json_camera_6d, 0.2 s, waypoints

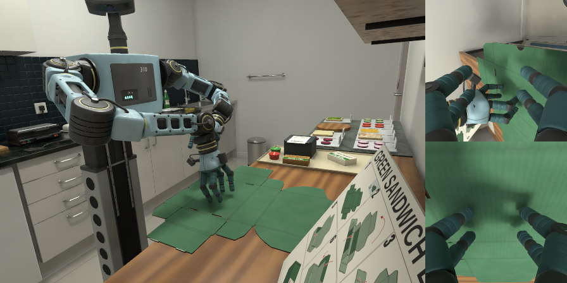R 25 159 809, 28 95 11, 52 -25 81, 57, tips 19 -35 131, 19 37 132, -19 38 131, -19 -38 131. L -45 38 928, -39 76 -52, 42 65 63, 60, tips 18 38 131, 19 -38 131, -19 -38 131, -19 38 131. Base. Camera 1247, -6 -97 -25
{"right": {"position": [0.025, 0.159, 0.809], "rotation": [-0.805, 0.169, 0.568, 0.523, -0.249, 0.815], "gripper": 0.057, "thumb": [0.019, -0.035, 0.131], "index": [0.019, 0.037, 0.132], "middle": [-0.019, 0.038, 0.131], "ring": [-0.019, -0.038, 0.131]}, "left": {"position": [-0.045, 0.038, 0.928], "rotation": [-0.820, -0.022, 0.572, 0.423, 0.650, 0.631], "gripper": 0.060, "thumb": [0.018, 0.038, 0.131], "index": [0.019, -0.038, 0.131], "middle": [-0.019, -0.038, 0.131], "ring": [-0.019, 0.038, 0.131]}, "base": [0.000, 0.000, 0.000]}

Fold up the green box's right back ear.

{"right": {"position": [0.033, 0.149, 0.756], "rotation": [-0.731, 0.200, 0.653, 0.530, -0.435, 0.727], "gripper": 0.057, "thumb": [0.018, -0.037, 0.131], "index": [0.019, 0.037, 0.131], "middle": [-0.019, 0.038, 0.131], "ring": [-0.019, -0.038, 0.131]}, "left": {"position": [-0.047, 0.069, 0.918], "rotation": [-0.829, 0.088, 0.553, 0.542, 0.375, 0.752], "gripper": 0.060, "thumb": [0.018, 0.038, 0.132], "index": [0.019, -0.038, 0.131], "middle": [-0.019, -0.038, 0.131], "ring": [-0.019, 0.037, 0.131]}, "base": [0.000, 0.000, 0.000]}
